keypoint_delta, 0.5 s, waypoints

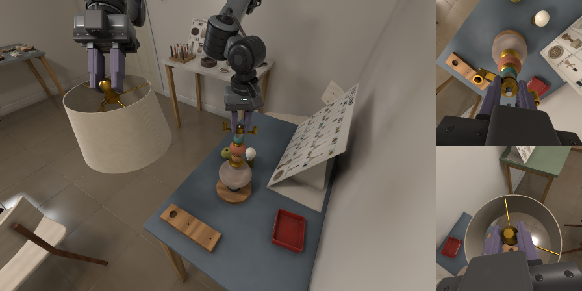R -209 168 349, 4 69 -72, -100 -1 -6, 26. L 66 362 471, 0 100 0, 100 0 5, 27. Base. Camera 1428, 0 68 73, 100 0 0

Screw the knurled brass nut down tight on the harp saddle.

R500499500489500499511501500 L500500499482500481521500521 B500500500
